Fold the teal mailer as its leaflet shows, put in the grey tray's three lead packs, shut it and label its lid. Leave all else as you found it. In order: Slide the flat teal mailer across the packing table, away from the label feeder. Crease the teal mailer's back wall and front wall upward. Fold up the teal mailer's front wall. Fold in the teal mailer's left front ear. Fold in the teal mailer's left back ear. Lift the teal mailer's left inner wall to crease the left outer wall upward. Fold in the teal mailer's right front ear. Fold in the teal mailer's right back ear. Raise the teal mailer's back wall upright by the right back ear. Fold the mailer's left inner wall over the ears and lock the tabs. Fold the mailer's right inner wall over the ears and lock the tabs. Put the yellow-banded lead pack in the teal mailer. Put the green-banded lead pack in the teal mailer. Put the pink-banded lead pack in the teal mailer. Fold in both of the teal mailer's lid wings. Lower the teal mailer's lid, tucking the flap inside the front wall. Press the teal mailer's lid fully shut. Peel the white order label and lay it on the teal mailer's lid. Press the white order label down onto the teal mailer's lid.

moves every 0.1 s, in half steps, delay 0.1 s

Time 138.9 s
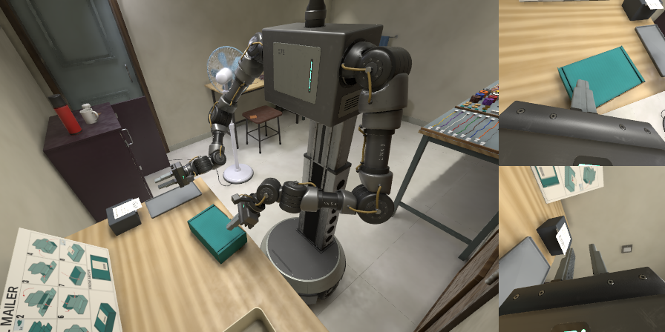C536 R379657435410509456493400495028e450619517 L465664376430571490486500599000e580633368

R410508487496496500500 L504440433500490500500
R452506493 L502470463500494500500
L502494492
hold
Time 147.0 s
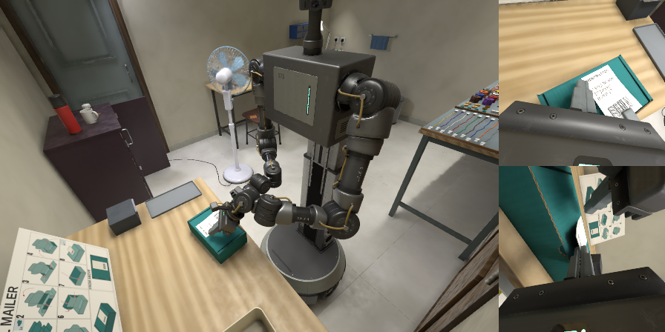C536 R453677403421523443483403485000e509659504 L444675381429571497496500600000e559650368

L453524538500512500500
L477522520
L493514507
L500508500
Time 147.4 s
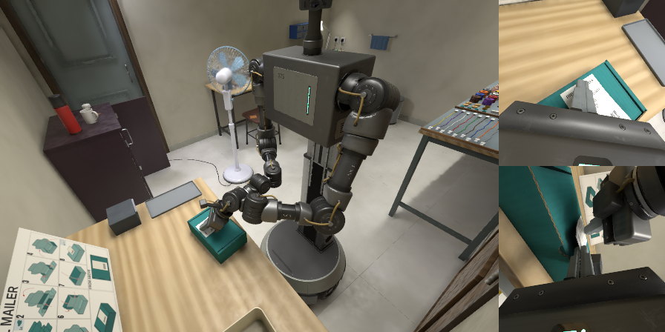C536 R453677403421523443483403485000e509659504 L435679388429571502503500600000e549648371

R500500500500500500513 L502508499
R500498500
R500496500
hold
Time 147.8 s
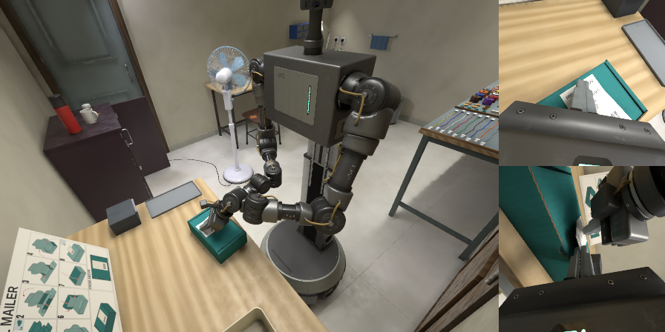C536 R453677403421523443483403485007e509659504 L435679388429570502503500600000e549648371

hold
R500498500
R501496502
R510496508
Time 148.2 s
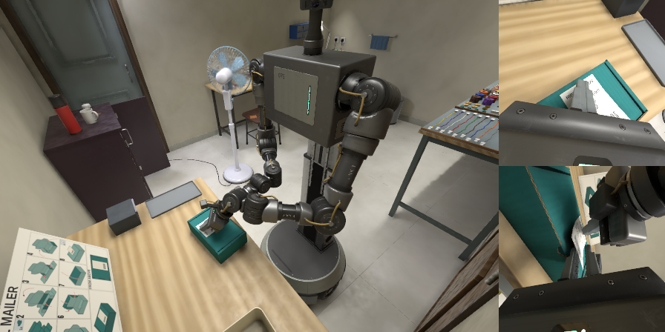C536 R453677403421523443483403485013e509659504 L435679388429570502503500600000e549648371

R517498515
R520498520
R521502522498498501495
R524524523491490508500
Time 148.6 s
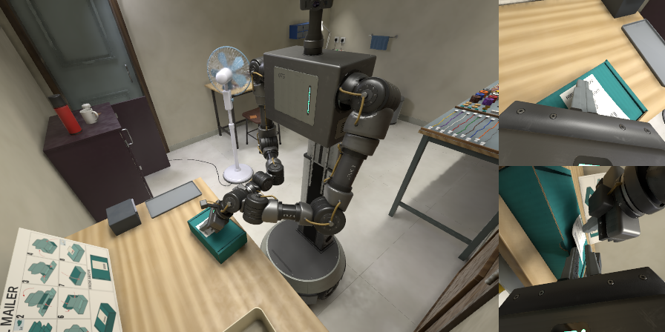C536 R456676406421523443483403485013e511659506 L435679388429570502503500600000e549648371

R526546521485482514491 L503508501
R511558510485482514500 L510508508
R495550496489486509500 L521508517
R489532490 L530508524
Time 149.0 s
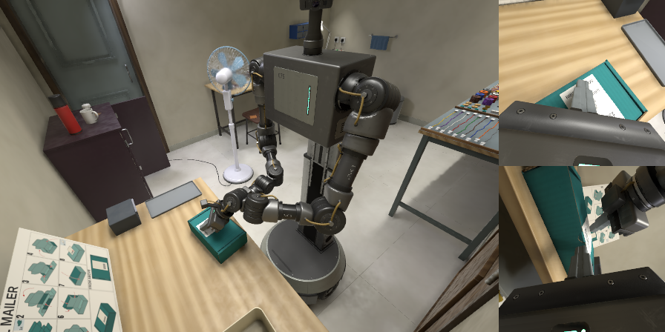C536 R460684409426512434491401492000e509659514 L436679389429570502503500600000e549648371

R494514494 L532510524
L531508525e523508499
L530508528
L530508528
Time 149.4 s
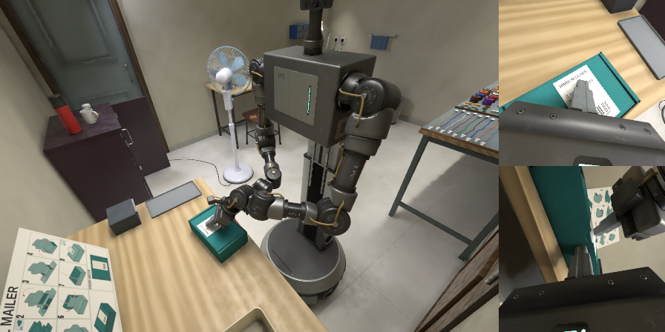C536 R459687408427510432493400493000e507659513 L441679393429570502503501600000e554650372

L529508526
L530508528
R499500498 L530508528
L530508528
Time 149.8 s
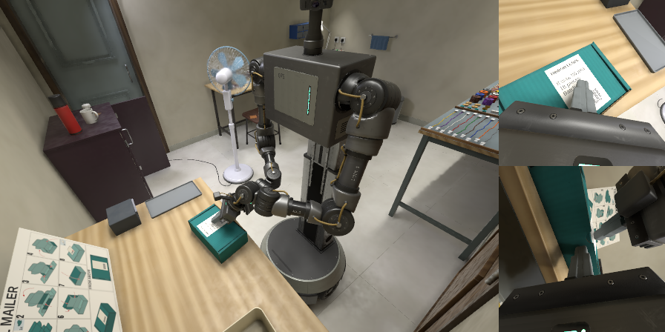C536 R459687408427510432493401493000e507659513 L447679398429570502503501600000e558651372

L529508526
L530508528
L530508528
L521508522
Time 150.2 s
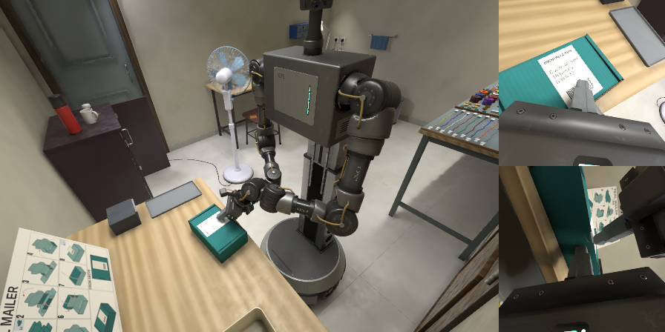C536 R459687408427510433493401493000e508659513 L451680403428570502503501600000e561652372

hold
hold
hold
R493480533500514500525 L517476486501502497511
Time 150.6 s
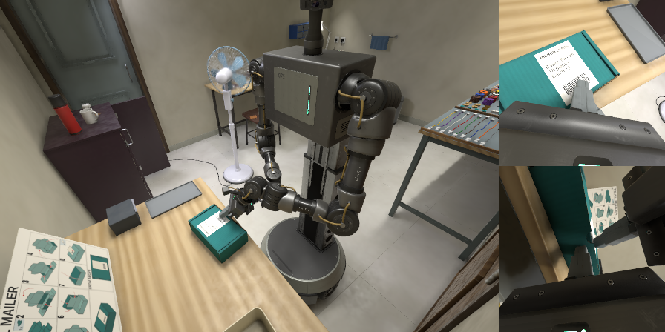C536 R459687408427510432493401493000e507659513 L453680404429570502503501600000e563652372

R491460570500528500540 L534446468502502499530
R493448595500538500540 L550430441502500499500
R493450593500538500540e545494521 L563440428502500499540e529504500
R495468563500526500537 L569448419e514490470
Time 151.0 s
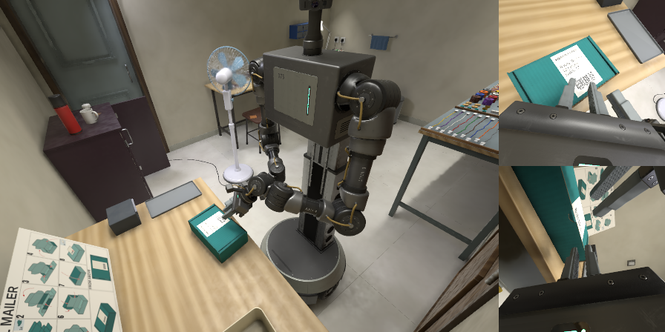C536 R457680421416511446491401494020e513659517 L460670397429570503504500600032e567654374

L565456420e502476437
L542474444499498498500e497480447
R497500499 L519492474e496490472
Le496496493
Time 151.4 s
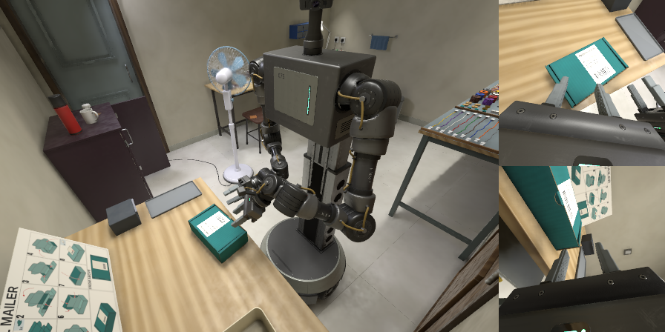C536 R457677426412511453491401495050e517658519 L470663385429570503503500600050e569651366

hold
hold
L501500497
hold
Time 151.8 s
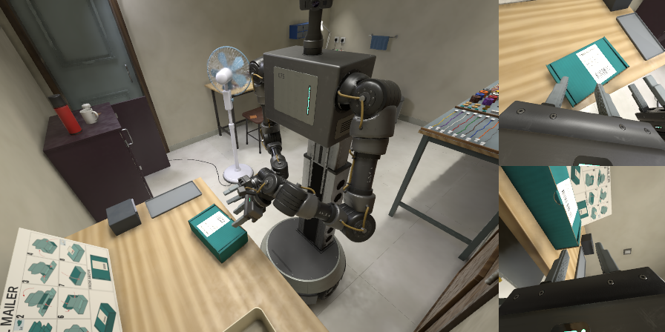C536 R456677427412511453491401495050e516658518 L470663385429571502503500600050e569650365

hold
hold
hold
hold
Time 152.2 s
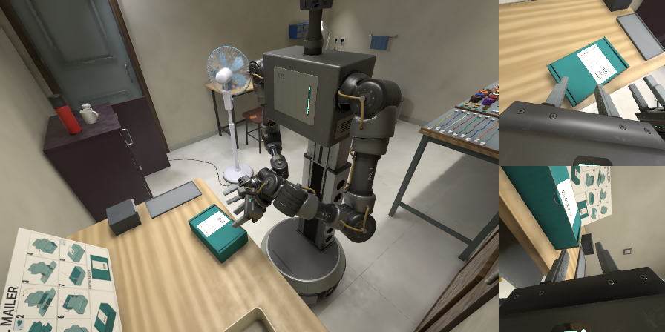C536 R456677426412511453491401495050e516658518 L470663385429571502503500600050e569650365

L500500500
hold
hold
hold
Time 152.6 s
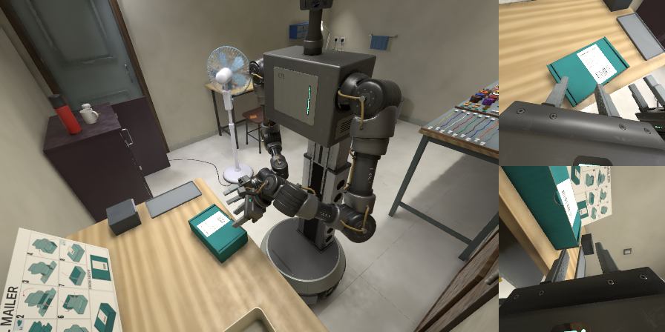C536 R456677426412511453491401495050e516658518 L470663385429571502503500600050e569650365

hold
hold
hold
hold
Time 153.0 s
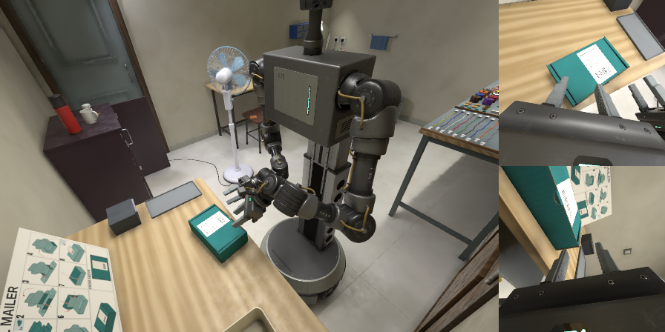C536 R456677426412511453491401495050e516658518 L470663385429571502503500600050e569650365

done
